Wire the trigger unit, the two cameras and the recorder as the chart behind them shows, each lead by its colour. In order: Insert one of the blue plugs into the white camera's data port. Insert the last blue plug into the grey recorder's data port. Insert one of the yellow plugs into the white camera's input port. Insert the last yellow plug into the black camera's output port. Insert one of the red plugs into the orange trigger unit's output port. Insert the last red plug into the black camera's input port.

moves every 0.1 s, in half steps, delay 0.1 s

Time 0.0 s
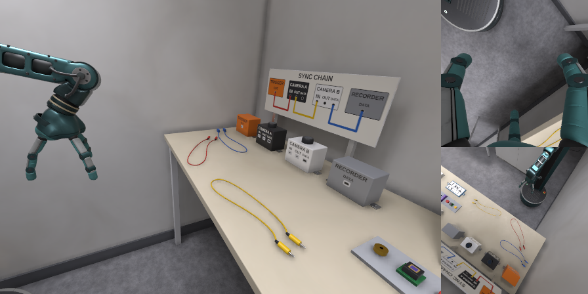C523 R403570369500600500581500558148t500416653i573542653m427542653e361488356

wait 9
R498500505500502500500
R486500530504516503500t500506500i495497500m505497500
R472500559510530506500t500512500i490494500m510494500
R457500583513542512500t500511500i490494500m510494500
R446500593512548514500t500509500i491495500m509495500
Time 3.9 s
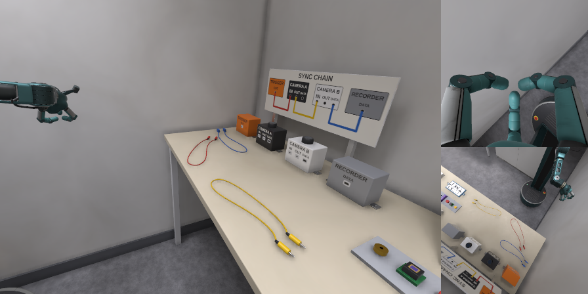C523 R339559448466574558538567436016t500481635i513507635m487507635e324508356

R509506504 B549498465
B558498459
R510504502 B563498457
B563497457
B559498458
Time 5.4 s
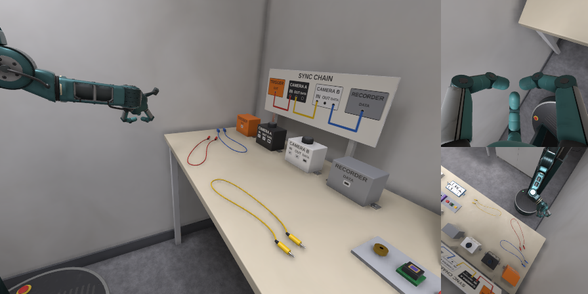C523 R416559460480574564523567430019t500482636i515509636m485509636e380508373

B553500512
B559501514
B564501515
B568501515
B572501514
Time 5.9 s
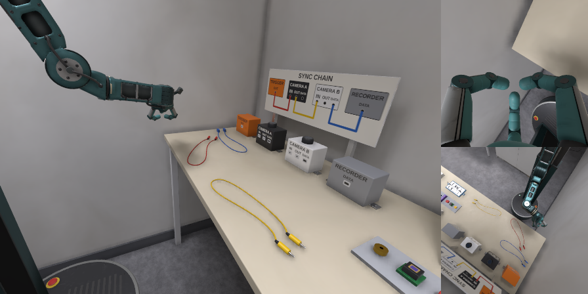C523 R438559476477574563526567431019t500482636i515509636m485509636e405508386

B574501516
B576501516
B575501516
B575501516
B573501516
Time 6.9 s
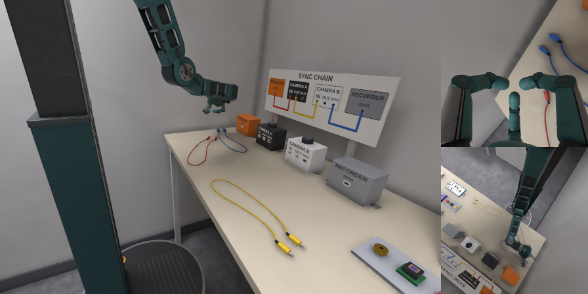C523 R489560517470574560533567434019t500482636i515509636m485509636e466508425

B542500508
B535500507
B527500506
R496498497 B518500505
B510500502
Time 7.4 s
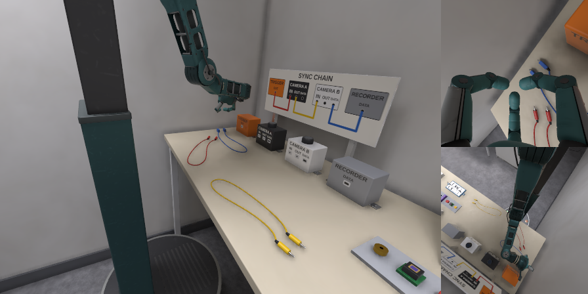C523 R502560529468574559535567435019t500482636i515509636m485509636e482508437

hold
hold
hold
hold
hold
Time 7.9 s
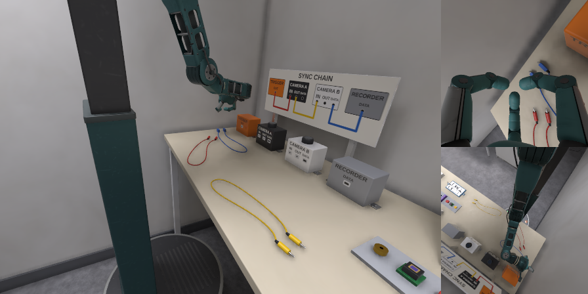C523 R502559530468574559535567435019t500482636i515509636m485509636e484508438

hold
hold
hold
hold
R500504500
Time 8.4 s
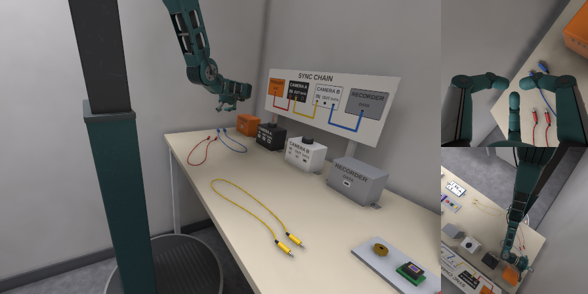C523 R502560530468574559535567435019t500482636i515509636m485509636e484508438

R500518500e500516500
R500534500e500534500
R500548500e500544500
R500552500e504542503
R500550500e502542504
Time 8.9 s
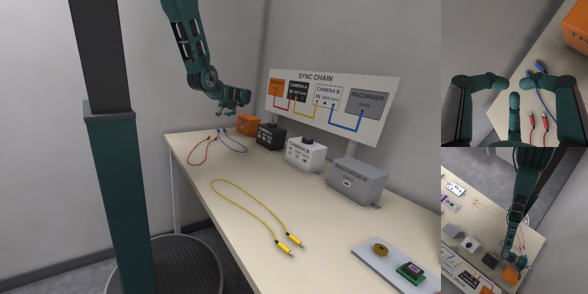C523 R502567530468574559535567435019t500482636i515509636m485509636e484513438

R500544500e501542502
R500538500e500544500
R500540500e500544500
R500542500e500544500
R500536500e499544498
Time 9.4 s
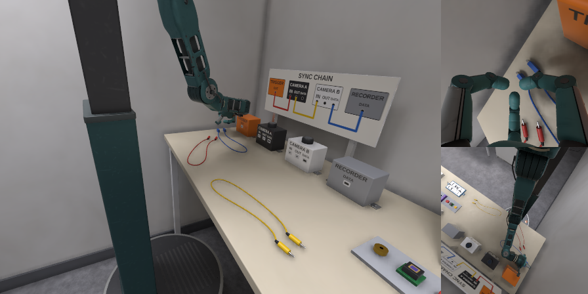C523 R502579530468574559535567435019t500482636i515509636m485509636e485524439

R501522502e496538497
R500508500
hold
hold
hold
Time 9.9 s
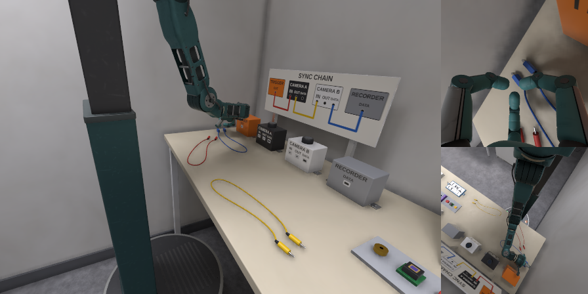C523 R502582530468574559535567435019t500482636i515509636m485509636e484531438

hold
R500514482500504500500
R498524465500506500500
R498522470
R498506487500502500500
R500500500
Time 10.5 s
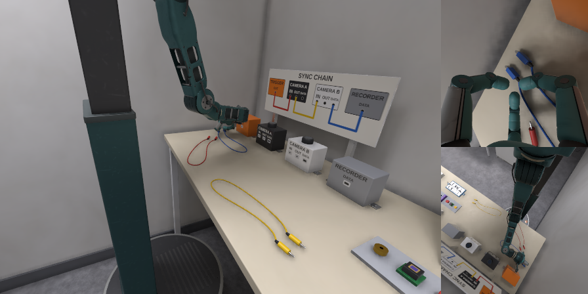C523 R502586525470574560533567434019t500482636i515509636m485509636e482533435

hold
R498504505
R490514516
R483524529500498500500
R485528528
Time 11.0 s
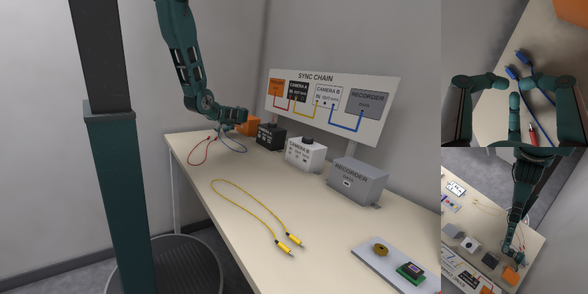C523 R501587526470574560533567434019t500482636i515509636m485509636e482533435

R491526518
R497520508
R499512503
R498508501i502501501
hold
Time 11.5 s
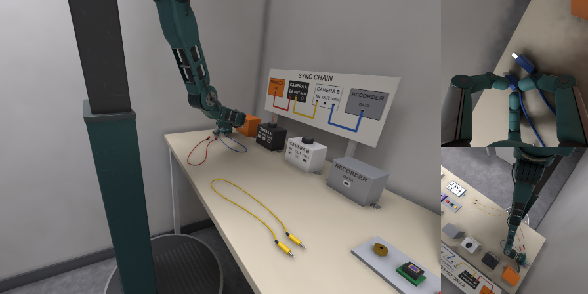C523 R499592531470574560534567434018t500482636i514508635m485509636e485531440

R498506501m499501501
Ri503502502
R498506501498498501500t500503500i500500502m502499501
R498506501493498495500t500505500i497498501m504498500
R499506503488500490500t500505500
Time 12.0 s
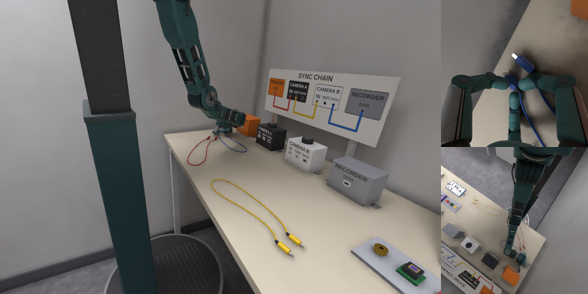C523 R499592531470574559534567434018t500482636i514508636m485509636e485530441

R499508503489500492500t500505500i496498501m504497500
Rt500499500i496498500m502499500
Ri496498500m500500499
Rt500501499i498499498m503498498
Rt500504499i496497497m505497497
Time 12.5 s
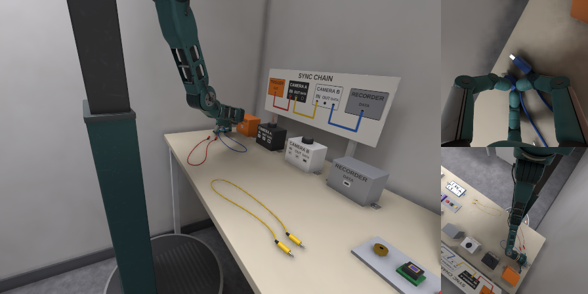C523 R500592531473579555538561430011t500485636i510506637m488507637e484531440

hold
Ri496498497
hold
hold
R497500499
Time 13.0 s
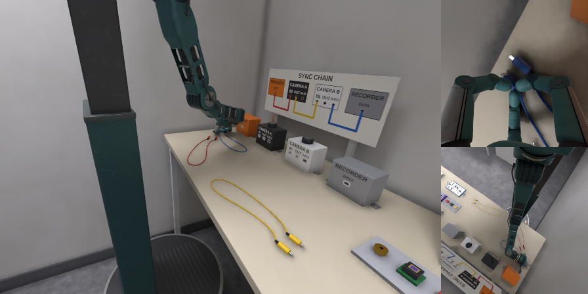C523 R500592531473579555537561430009t500486635i510506636m488507637e484531440

R497490499
R498474501m505497496
R500464500t500502499i495497497m506497496
R499472498t500502499
hold
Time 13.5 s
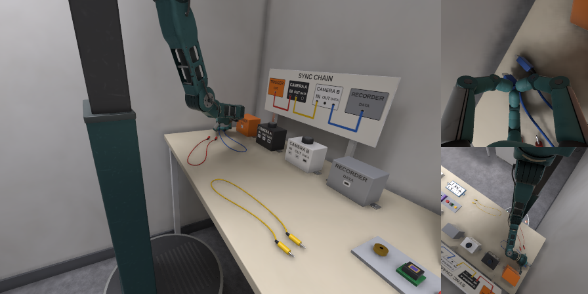C523 R500588531473580554538561430008t500488635i510506636m489507637e482532439

hold
Ri494497496m506496496
hold
hold
R510490493511516495500
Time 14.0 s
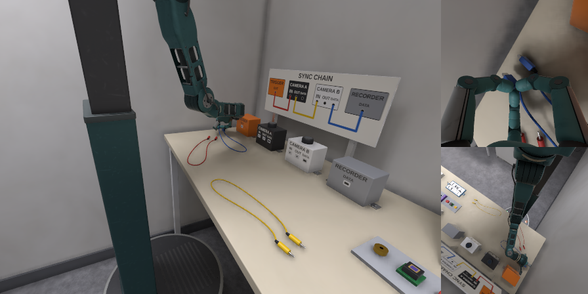C523 R499587531473579554537561430007t500489634i510506637m489507637e482532438

R521480485520530487500
R529476469525542478500t500501500
R534472460525550474500m507496495
R534478449518554470500t500502499i493496495
R537482441511554469500t500503499i492495495m508495494
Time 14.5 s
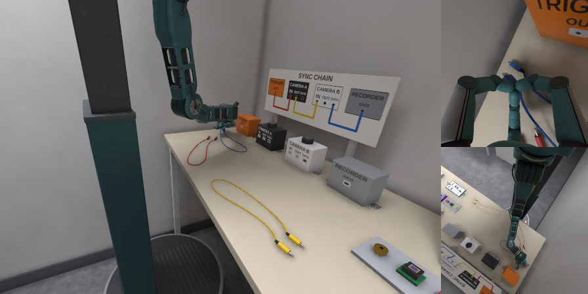C523 R506582526500572570527567431007t500489634i510506637m489507637e470536424

R540486430501556468500
R544490419495556469500
R545492412488554468500i492495494m509495494
R546494409483552471500
R547494411477548473500
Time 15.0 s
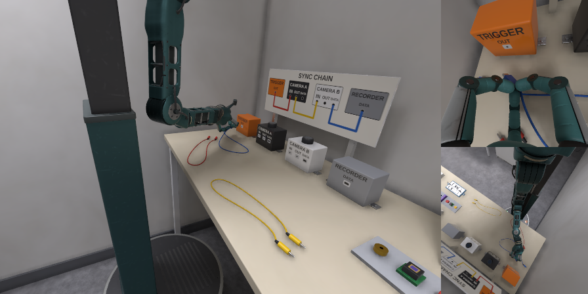C523 R517578507551564558510562422006t500491634i510505637m489507638e457536405

R547496411473546478500
R547498408466544482500
R547500407462542483500
R549498403460540484500
R548496401461540486500
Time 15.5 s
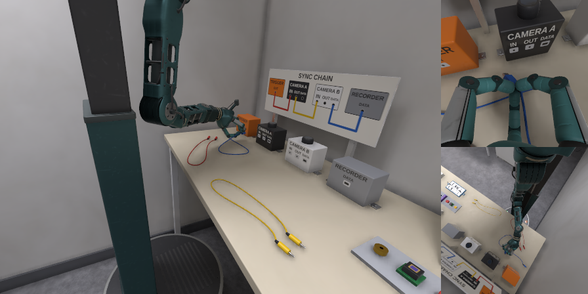C523 R530577482578561516487540409005t500491634i510506637m489507638e456534399

R551496398461538489500
R554494398460534491500
R555494397461530493500
R555494397461528495500
R554496396463524494500
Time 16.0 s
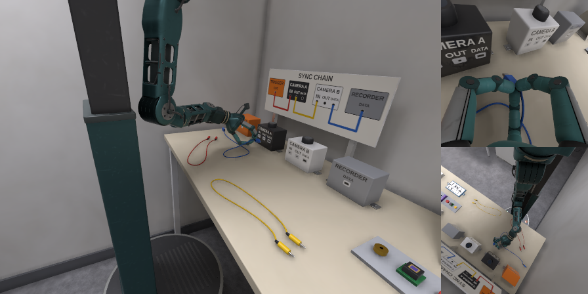C523 R543576455581552471461510409005t500491634i510506637m489507638e454535401

R554496396466520495500
R554496396468514494500
R554498398470506493500
R550504405474496489500
R546508414478488484500
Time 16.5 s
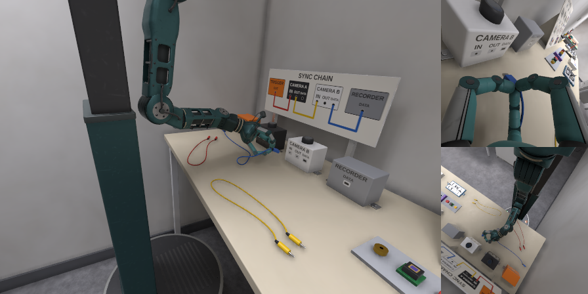C523 R556575427576536446447486416005t500491634i510506637m489507638e451535407

R531514437485478483500
R514518466492472484500
R499518489502470481500t500502500
R490516503509470478500
R505512513509480482500
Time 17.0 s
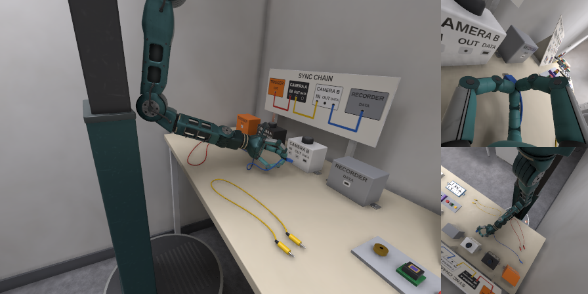C523 R563578414589519458461483409005t500491634i510506637m489507638e446535414

R530514523t500502499m510494493
R541510524
R533508517i491495494
R516504510
hold
